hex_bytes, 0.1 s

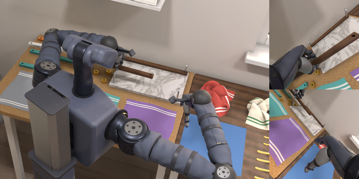R 310 1212 1144, 0 100 0, -4 0 100, 96, tips 15 -12 123, 21 106 124, 4 106 125, -13 107 122, -28 104 102. L 19 1236 1462, -1 100 -1, -33 -1 -94, 16, tips 16 -31 124, 22 -62 127, 5 -62 125, -12 -62 122, -28 -57 109. Base. Camera 2144, 5 69 72, 100 -8 0

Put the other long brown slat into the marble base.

8008008008008008000008008008008008008008008008008008008008008008008F28047FE800800800FD1800800800800800800800800800800800800800800800800800800
